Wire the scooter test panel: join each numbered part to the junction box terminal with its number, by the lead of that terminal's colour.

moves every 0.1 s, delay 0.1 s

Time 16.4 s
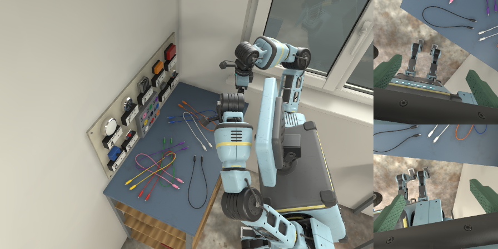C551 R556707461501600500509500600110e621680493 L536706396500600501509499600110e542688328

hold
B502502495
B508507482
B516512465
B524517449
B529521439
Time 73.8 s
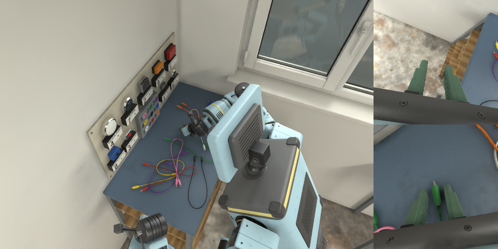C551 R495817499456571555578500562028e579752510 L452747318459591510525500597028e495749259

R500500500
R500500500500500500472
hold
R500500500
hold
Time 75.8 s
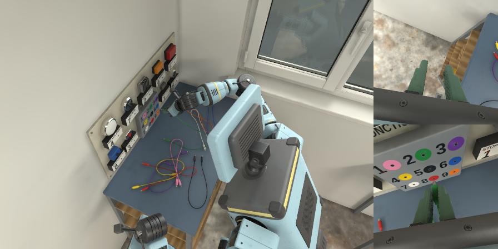C551 R467769493437571533546500589011e573733503 L452747318459591510525500597028e495749259

R479501506500494501500
R489504505
R497502502500499500500
hold
hold
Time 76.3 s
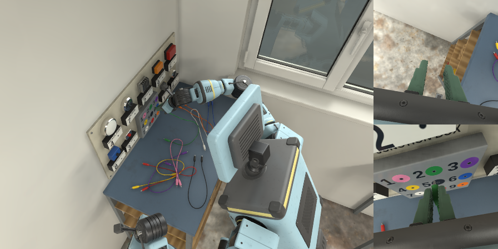C551 R461769495435571529541500591011e570733502 L452747319459590510525500597028e495749259

hold
hold
hold
hold
R497505503500499500500
R493508506
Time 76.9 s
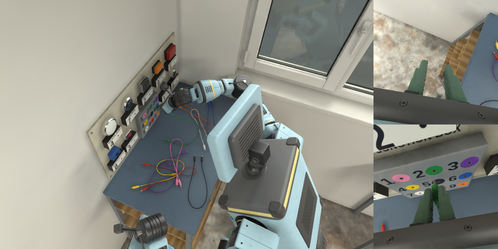C551 R461770495435571528540500591011e570733502 L452747318459590510525500597028e495749259

R491507506500499500500
R490503505
R491501504
R492500503
R493500503
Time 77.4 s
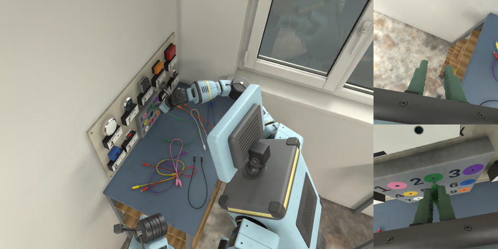C551 R456772498435571528539500592011e567735501 L452747318459591510525500597028e495749259

R493500504
R491500505
R488500506
R490501505
hold
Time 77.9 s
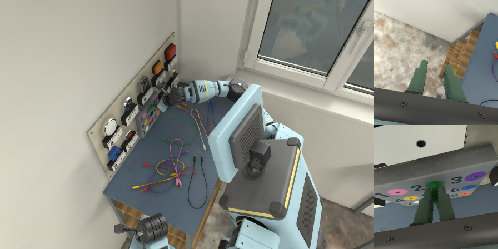C551 R453772499436572527540500592011e564736499 L453747318459590510525500597028e495749259

hold
hold
R497501502
R500501500
R501501500
hold
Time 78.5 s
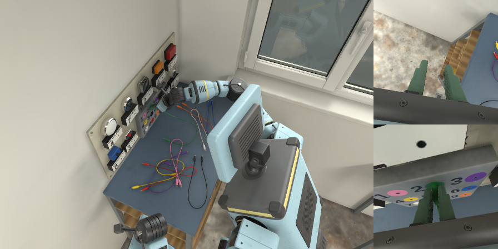C551 R453772499435571528540500592011e565736500 L452747319459591510525500597028e495749259

hold
hold
R501501500500500500513
hold
R500500500
hold
